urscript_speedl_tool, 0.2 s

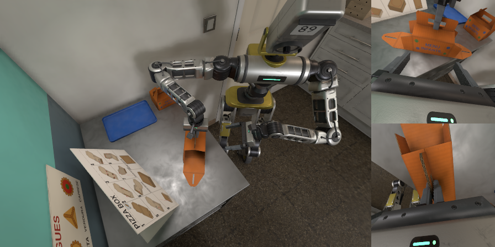R 21 739 424, 0 100 0, -100 0 9, 6. L 183 738 407, -86 49 12, 14 0 99, 110. Base. Camera 1696, -3 83 56, 100 4 0

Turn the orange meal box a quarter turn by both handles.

speedl(in_tool([-0.002, -0.002, 0.029, 0.00, -0.01, 0.00]), a=5) # right
rq_move(243) # right
speedl(in_tool([-0.064, -0.006, -0.054, -0.10, -0.05, 0.04]), a=5) # left
rq_move(1) # left
set_base([0.000, 0.000, 0.00])
